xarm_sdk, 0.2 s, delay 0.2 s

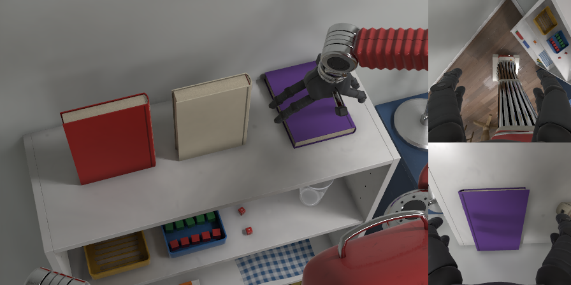R 304 -601 79, 12 -11 -99, 71 70 1, 126, tips 18 -97 130, 18 97 132, -18 97 132, -18 -98 131. L 408 119 230, 0 0 -100, 0 -100 0, 126, tips 18 74 147, 18 -74 147, -18 -74 147, -18 74 147. Camera 108 287 1292, 24 -48 -84, -88 -47 1
right.set_servo_cartesian([303.5, -601.3, 78.6, 179.5, 9.3, 134.6])
right.set_gripper_position(850)
right.move_thumb(18.1, -96.9, 129.6)
right.move_index(18.4, 97.1, 131.9)
right.move_middle(-18.4, 97.0, 131.9)
right.move_ring(-18.4, -97.9, 131.5)
left.set_servo_cartesian([408.4, 119.4, 230.4, 180.0, 0.0, 0.0])
left.set_gripper_position(850)
left.move_thumb(18.4, 74.0, 146.6)
left.move_index(18.4, -74.1, 146.5)
left.move_middle(-18.4, -74.1, 146.5)
left.move_ring(-18.4, 74.1, 146.5)

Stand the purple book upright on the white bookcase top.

right.set_servo_cartesian([325.2, -642.5, 78.8, 179.8, 0.3, 134.6])
right.move_index(18.4, 98.2, 130.9)
right.move_middle(-18.4, 98.1, 131.0)
right.move_ring(-18.4, -98.3, 131.1)
left.set_servo_cartesian([408.7, 119.3, 230.4, 180.0, 0.0, 0.0])
